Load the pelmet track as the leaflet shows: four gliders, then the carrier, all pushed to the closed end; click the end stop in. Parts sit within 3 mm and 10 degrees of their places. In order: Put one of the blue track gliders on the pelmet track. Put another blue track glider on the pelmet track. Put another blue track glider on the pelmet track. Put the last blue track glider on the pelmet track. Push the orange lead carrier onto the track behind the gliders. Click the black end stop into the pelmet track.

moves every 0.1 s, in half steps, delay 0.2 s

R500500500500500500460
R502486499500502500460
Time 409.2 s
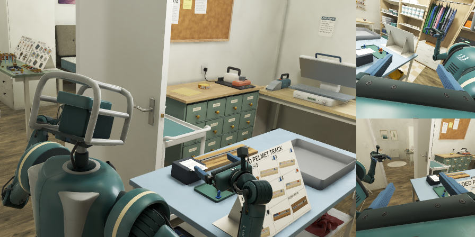C519 R538622502455506589587478545110e552691437 L433634562595507470470498405110e360698553

R504464498500508500460
R514440497500518500460
R527426491500528500460
R539426484500534500460
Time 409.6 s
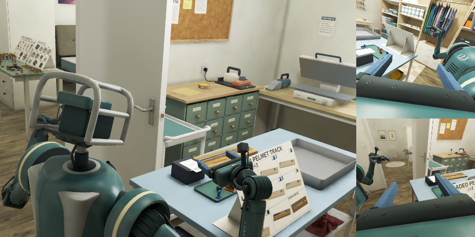C519 R538617502459506591588478541087e555688437 L433634562595507470470498405110e360698553

R544436480502536499461
R547446478502538499500
R551454477500538500500
R554458474500536500500
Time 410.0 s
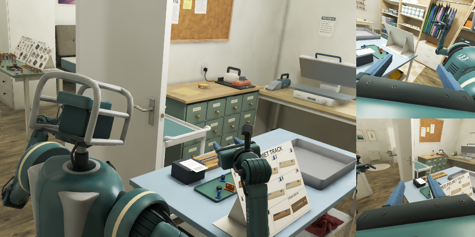C519 R547602498482506598596477519051e562673429 L433634562595507470470498405110e360698553

R557464470501536502500
R558468468503538501500
R560470467502538499500
R562474466500536500500
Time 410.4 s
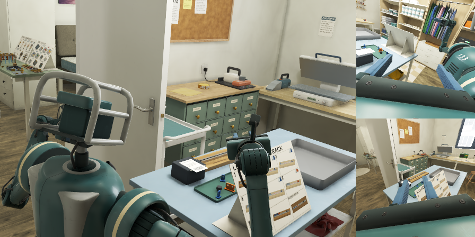C519 R558594492509506599597478492034e562663419 L433634562595507470470498405110e360698553

R563476464500536500500
R564478461500538500500
R566480460500538500500
R568482459500538500500
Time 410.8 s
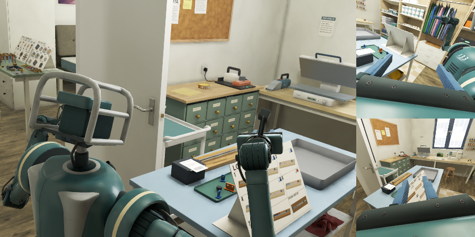C519 R571588485536506593592478466034e561657411 L433634562595507470470498405110e360698553

R567482458500536500500
R568484455500536500500
R570486454500538500500
R561490460499534498500
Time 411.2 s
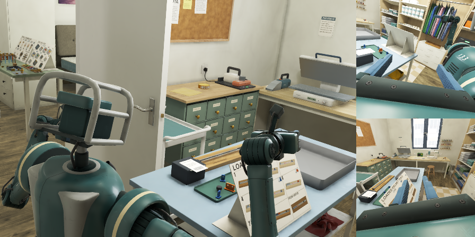C519 R585584476559506580579478443034e559651405 L433634562595507470470498405110e360698553

R547492468500526500500
R530496479500516500500
R513498490
R504500498
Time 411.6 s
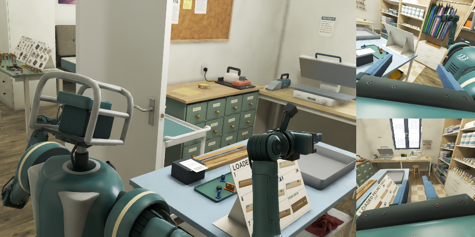C519 R597582468575506565565478427034e557648402 L433634562595507470470498405110e360698553

hold
hold
R498494501e504496505 L500494500
R498480501e502482504 L500480500e500480500
R500464500e500464500 L500464500e500464500
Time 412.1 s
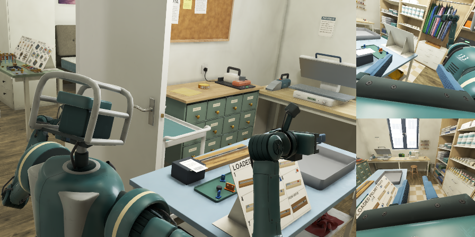C519 R598582467576506564564478426034e557647401 L433634562595507470470498405110e360698553

R500452500e495448493 L500454500e499454503
R500448500e493442488 L500450500e499452507
R500454500e494450491 L500454500e498454505
R500464500e502464504 L500462500e501462497
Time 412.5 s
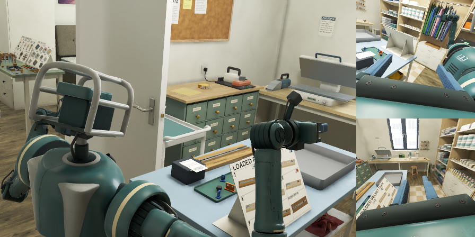C519 R598574467576506564564478426034e556640401 L433626562595507470470498405110e359691553

R500478500e511486517 L500476500e504474490
Re508496514 L500492500
hold
hold
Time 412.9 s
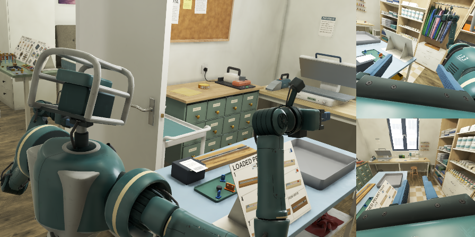C519 R598567467576506564564478426034e556632401 L433619562595507470470498405110e360683553

hold
hold
B500501501
B501503503
B503507507
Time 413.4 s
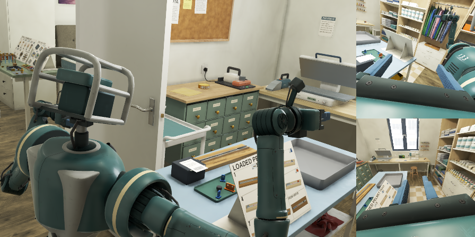C519 R598567467576506564564478426034e557633402 L433619562595507470470498405110e360683553

B505511511
B507515514
B508519518
B509522521
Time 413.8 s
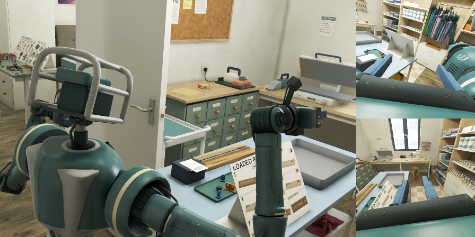C519 R597567473575506566565478428034e557633406 L430619565596507472472498404110e357683554

B511525524
B512528527
R501500502 B513531530
B513533532
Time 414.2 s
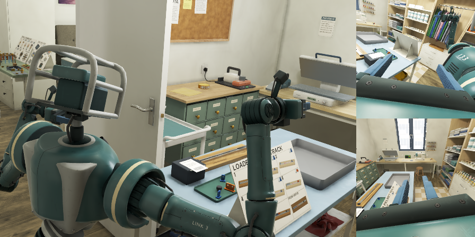C519 R592567491571506570570478432034e555633422 L419619573597507477477498403110e347683557

B514535534
B515536535
B516538537
B516539538
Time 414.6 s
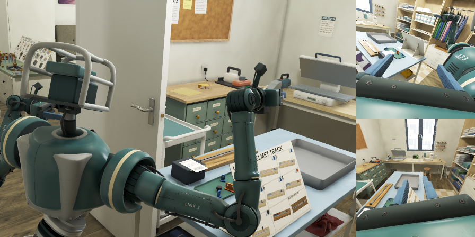C519 R581567518564506577576478439034e552633446 L402619583599507487487498401110e332683561

B516540538
B516540539
B517540539
B516540538
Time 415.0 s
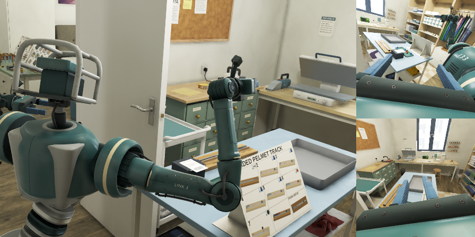C519 R566567550555506583582478447034e545633475 L381619594600507498498498400110e313683564

B516539537
B515537536
B515535535
B514534533
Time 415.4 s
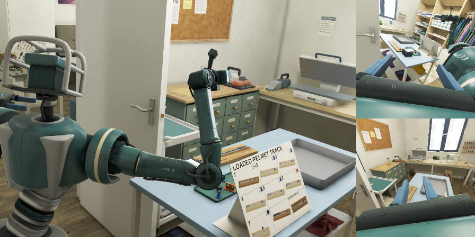C519 R547567580545506589588478457034e534633503 L357619603599507509509498400110e294683565

B513532530
B512529527
B511526525
B510523522
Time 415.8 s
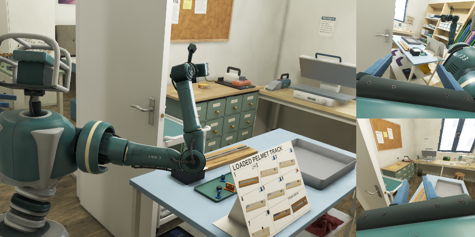C519 R527567603536506593591478466034e522633526 L337619608598507519519498402110e277683564

B508519519
B507516516
B505512512
B504509508
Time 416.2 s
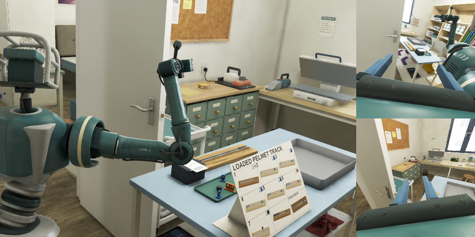C519 R513567619530506595593478472034e513633541 L322619610596507525526498403110e266683563

B502505505
B502501502
B507500498
B515500495
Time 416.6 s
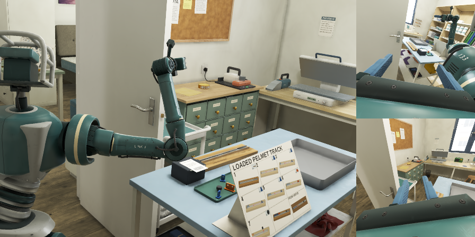C519 R507567624527506596594478475034e509633547 L316619611596507528528498404110e261683562

B525501492
B533501490
B541501487
B548500485
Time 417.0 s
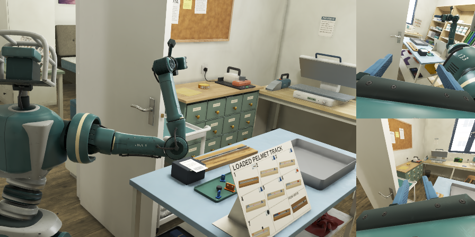C519 R508567628528506596594478474034e510633551 L318619617596507527527498404110e262683569

B554500483
B559501482
B564501481
B568501480
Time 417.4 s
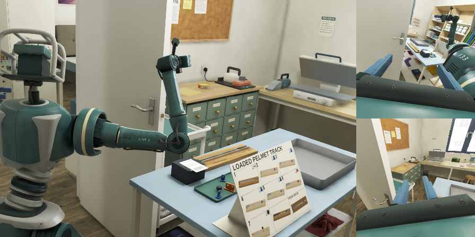C519 R514567642533506594593478470034e512633564 L323619639597507523523498403110e265683593

B570500478
B571500477
B572500478
B571501478
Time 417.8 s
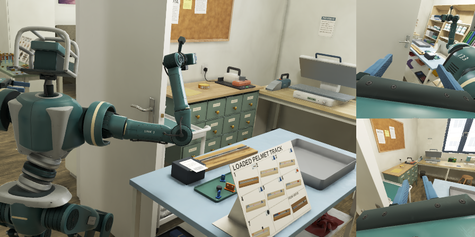C519 R522567662538506592591478464034e516633584 L332619671598507517517498401110e271683628

B569501479
B566500480
B562500481
B557500482
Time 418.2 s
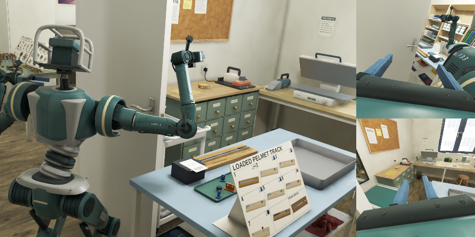C519 R533567682544506589588478458034e521633605 L344619703599507510510498401110e280683665

B551501484
B545501486
B537501488
B530500491
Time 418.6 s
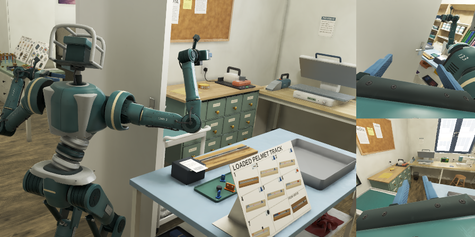C519 R543567698549506587586478453034e527633622 L355619729600507505505498400110e290683695

B521500494
B513500496
hold
hold
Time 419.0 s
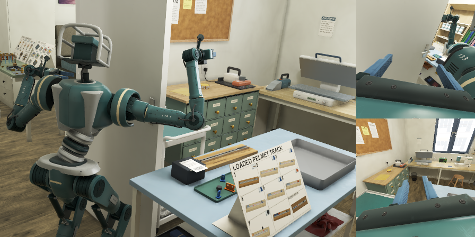C519 R549567707551506586584478451034e530633631 L361619743600507502502498400110e295683710

hold
hold
hold
R523496510497506503508
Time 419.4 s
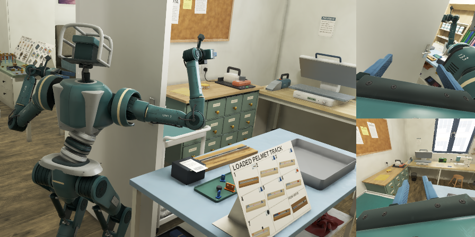C519 R549567707552506585584478451034e531633631 L362619744600507502502498400110e296683712

R549490515494514507500
R578490507491522510500
R598494492488526513500
R605502472488526513500
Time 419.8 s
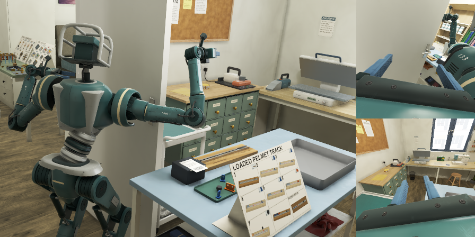C519 R554566709555509583582478447042e529626625 L362619744600507502502498400110e296683712

R600514453489528515500
R591530437489528515500
R581540428491528515500
R569552426492528516500e511534506
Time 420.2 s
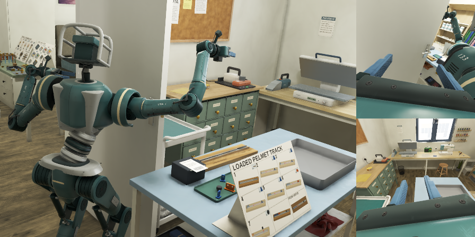C519 R575566704568522570573481434042e523610617 L362619744600507502502498400110e296683712

R562560425492530516500e522554521
R549564428492528516500e537588558
R538568435493526516500e540600592
R533580437494528517500e526594589 Le499502503
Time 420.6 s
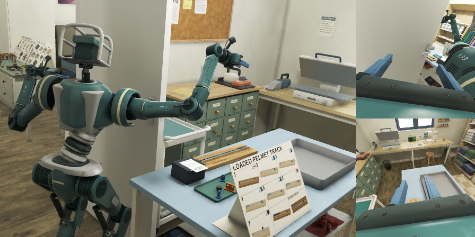C519 R590577688578535553560485422042e525617619 L362619744600507502502498400110e296683712

R527588433494530517500e510578561
R521596431495530519500e497570525
R515600436496530521500e491560499
R510600440496530521500e488552486
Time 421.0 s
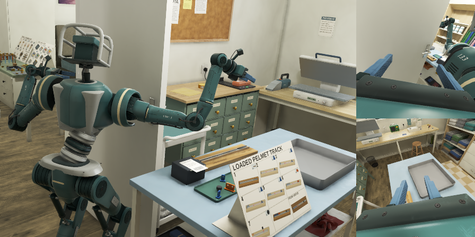C519 R597593674581546536546488412042e531637636 L362619744600507502502498400110e296683712

R505602444498530520500e482554477
R500604448499530518500e479552470
R496604452499530520500e475550465
R493604455499530520500e473544461
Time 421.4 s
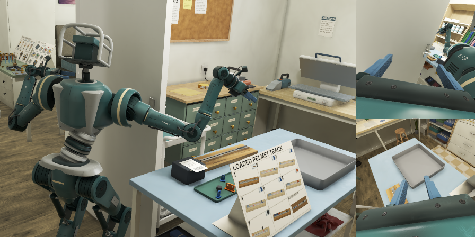C519 R600614662579558519529491405042e529650634 L362619744600507502502498400110e296683712

R490604459501528519500e472538457
R487606462501528519500e468534453
R486606465504528520500e467526451
R483606470506528519500e466520449
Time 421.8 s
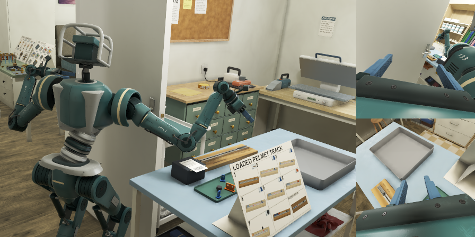C519 R598636652573569502509494401042e523660626 L362619744600507502502498400110e296683712

R480606472506528519500e466514449
R477606475505528517500e469506450
R476606478507526517500e470500452
R480590482506522515500e476492458
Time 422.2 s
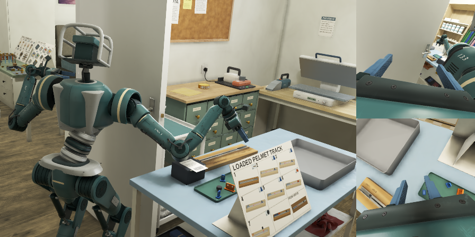C519 R595659645562578491488498401042e515665615 L362619744600507502502498400110e296683712

R483568485505518511500e485484467
R488540492503512507500e492488480
hold
hold
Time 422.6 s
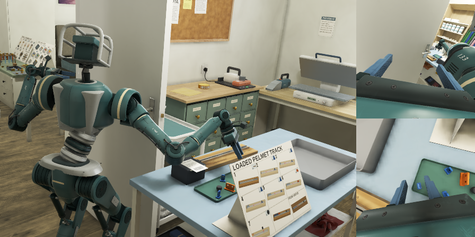C519 R591678641551584485472500404042e510663606 L362619744600507502502498400110e296683712

hold
R497508503500498500492
R494518507e494494490
R494532507500498500500e491490484
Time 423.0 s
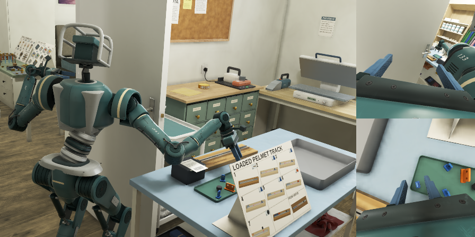C519 R590680641550585484470500405042e510663605 L362619744600507502502498400110e296683712

R496538506e490496487
R497536503
R498526501
R498516501
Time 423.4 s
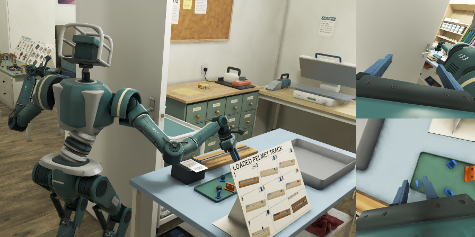C519 R589686642550585485471500404034e508662603 L362619744600507502502498400110e296683712

hold
hold
hold
hold
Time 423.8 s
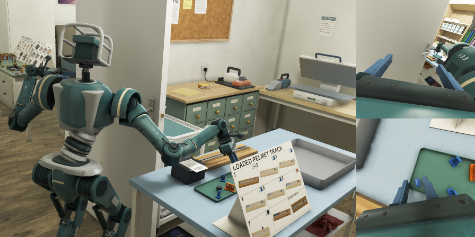C519 R589689643550585485471500404034e507663603 L362619744600507502502498400110e296683712

R500506500500500500492
R499514498
R499524498
R500530500
R500528500
R500520500
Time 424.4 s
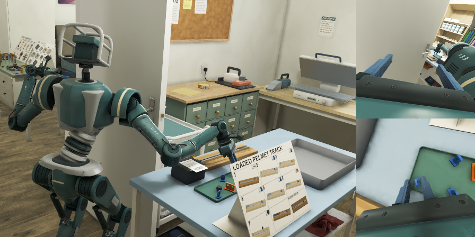C519 R588692642550585485471500404026e507664602 L362619744600507502502498400110e296683712

R500510500
hold
hold
R500500500500500500474
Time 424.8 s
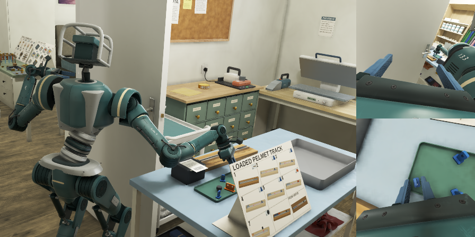C519 R589697642550585485471500404026e506665602 L362619744600507502502498400110e296683712

hold
hold
hold
hold
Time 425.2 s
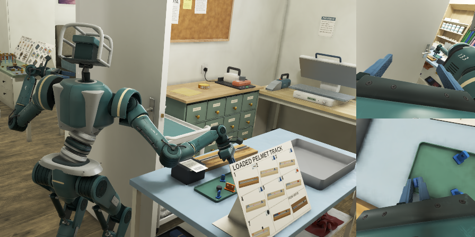C519 R589697642550585485471500404009e506665602 L362619744600507502502498400110e296683712

hold
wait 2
R500478500500498500500
R502456506500496500500
R508444529500486500500
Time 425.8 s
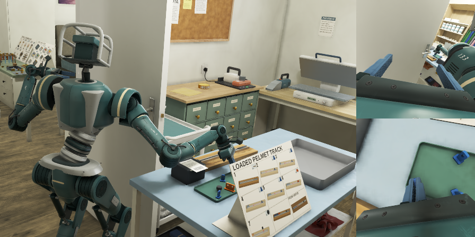C519 R589697642550585485471500404004e506665602 L362619744600507502502498400110e296683712

R516444554500472500500
R522456575500466500500
R524468585500464500500
R524480592500464500500
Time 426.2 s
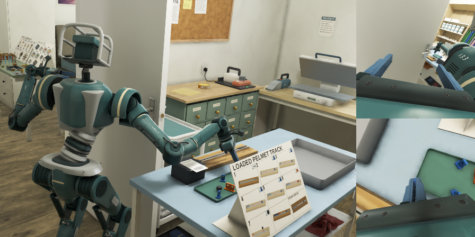C519 R590686648551585490482500402004e510661604 L362619744600507502502498400110e296683712

R525486593503464501500
R525492593503464501500
R524494592500464500500
R524498592500464500500e535438538
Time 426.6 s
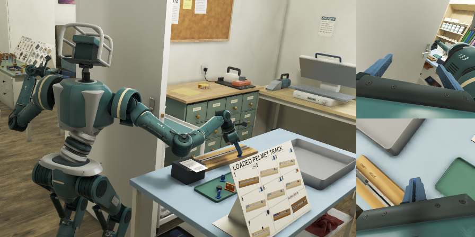C519 R595681667552586504508500400004e518653611 L362619744600507502502498400110e296683712

R523500594502464499500
R523506594502464499500
R524508592502464499500
R523512588500464500500
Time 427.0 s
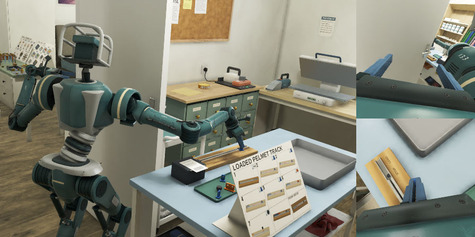C519 R601681687549586517534500406004e526640620 L362619744600507502502498400110e296683712

R521518582500466500500e518426592
R516524567502472499500
R510530546503478501500
R507520523
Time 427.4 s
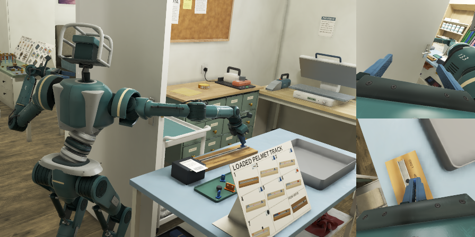C519 R606683706543586529557499418004e531621637 L362619744600507502502498400110e296683712

R503508507500496500500
hold
hold
hold
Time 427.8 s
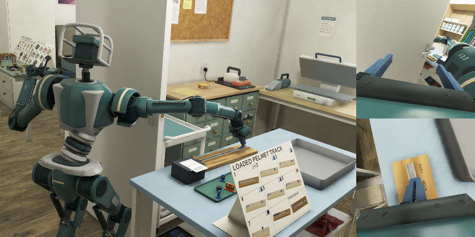C519 R607687713540585534565500424004e532620645 L362619744600507502502498400110e296683712

hold
hold
R499502498
hold
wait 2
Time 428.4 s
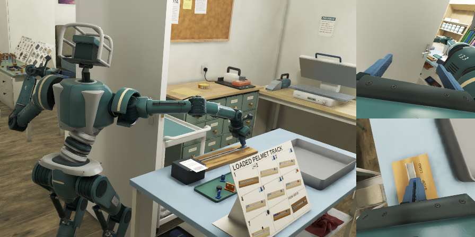C519 R607687713540585534565500424004e532620645 L362619744600507502502498400110e296683712

R490496506500498500500
R482494509500496500500
R485500506e498492496
R494510502e500494506
R501512502e499494509
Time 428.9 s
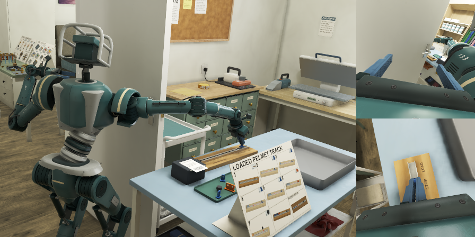C519 R605686714539585534566500425004e532620644 L362619744600507502502498400110e296683712

R502510499e500498506
R499508498e502500504
R499510498e501502502
R500514500e500500506
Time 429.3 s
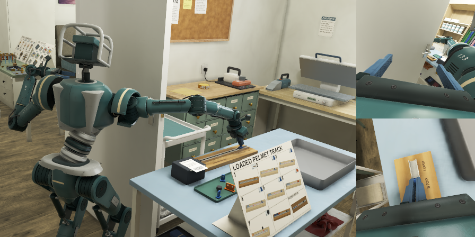C519 R605688714539585534566500425004e532619645 L362619744600507502502498400110e296683712

R500520500e500504504
Re502504504
hold
hold
